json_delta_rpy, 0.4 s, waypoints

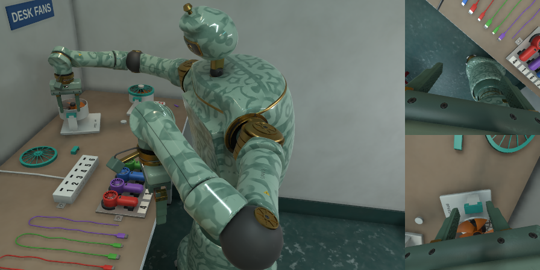R 562 -466 124, 0 0 -100, 100 -2 0, 52. L 368 235 205, 0 0 -100, 0 -100 0, 110. Base. Camera 478 758 707, -33 -79 -51, -94 35 7

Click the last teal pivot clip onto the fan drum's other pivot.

{"right": {"position": {"x": 2.1, "y": 83.1, "z": -28.8}, "rotation": {"roll": -0.2, "pitch": -0.2, "yaw": 39.2}}, "left": {"position": {"x": 0.3, "y": 0.1, "z": -0.4}}}
